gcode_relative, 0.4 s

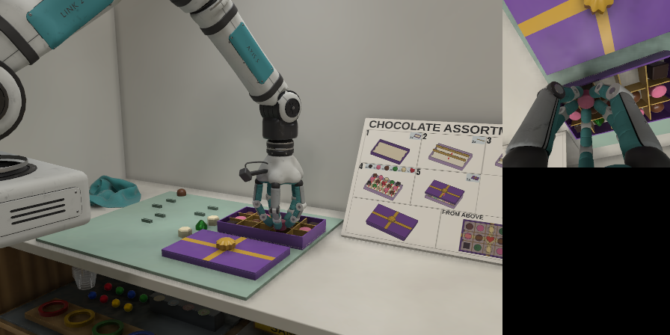R 625 -101 60, 0 0 -100, 90 44 0, 26, tips 0 -22 147, 21 -6 147, 12 17 147, -12 17 147, -20 -7 147. Base. Camera -185 -714 401, 74 64 -21, 65 -76 -1

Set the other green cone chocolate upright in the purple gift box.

G91 G1 X0.0 Y0.0 Z2.1 A0.0 B0.0 C0.0 S50.4
M100 (thumb) 0.0 -10.5 0.0
M100 (index) 9.8 -3.3 -0.1
M100 (middle) 6.7 8.9 -0.2
M100 (ring) -5.9 8.0 -0.2
M100 (little) -8.8 -3.0 -0.1
